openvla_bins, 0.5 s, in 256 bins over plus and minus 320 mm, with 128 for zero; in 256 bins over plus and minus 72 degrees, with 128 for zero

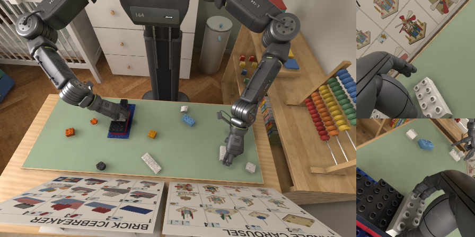R -268 -11 724, -2 49 87, 100 6 -1, 57, tips 13 3 105, 20 73 105, 6 73 105, -8 36 47, -18 35 43. L 201 141 681, -3 51 86, 17 -84 51, 81, tips 13 11 103, 19 -87 105, 6 -89 105, -8 -34 56, -18 -33 50. Base. Camera 700, 3 -51 -86

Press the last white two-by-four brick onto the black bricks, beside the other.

128 130 131 128 128 128 135 128 128 128 128 128 128 128 128 128 128 128 128 128 128 128 128 128 128 128 128 128 255 128 128 128 128 128 128 128 128 128 128 128 128 128 128 128 128 128 128
